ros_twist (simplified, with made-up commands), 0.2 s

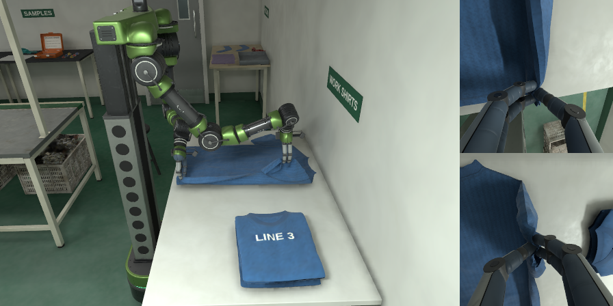R 642 -191 146, 3 -20 -98, 0 -98 20, 0, tips 0 -8 145, 12 3 146, -12 4 146. L 148 -162 57, -2 -22 -98, -15 -96 22, 0, tips 0 5 145, 12 -8 147, -12 -7 146. Base. Camera 373 -1507 927, 1 87 -49, 100 -2 -3

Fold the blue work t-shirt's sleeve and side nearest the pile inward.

right_twist: {linear: {x: 0.000, y: 0.084, z: 0.057}, angular: {x: -0.10, y: 0.00, z: 0.00}}
right_gripper: {position: 0.000}
right_thumb: {thumb_x: 0.000, thumb_y: 0.000, thumb_z: 0.000}
right_index: {index_x: 0.000, index_y: 0.000, index_z: 0.000}
right_middle: {middle_x: 0.000, middle_y: 0.000, middle_z: 0.000}
left_twist: {linear: {x: -0.001, y: 0.024, z: 0.017}, angular: {x: -0.12, y: 0.03, z: 0.06}}
left_gripper: {position: 0.000}
left_thumb: {thumb_x: 0.000, thumb_y: 0.000, thumb_z: 0.000}
left_index: {index_x: 0.000, index_y: 0.000, index_z: 0.000}
left_middle: {middle_x: 0.000, middle_y: 0.000, middle_z: 0.000}
cmd_vel: {linear: {x: 0.000, y: 0.000}, angular: {z: 0.00}}
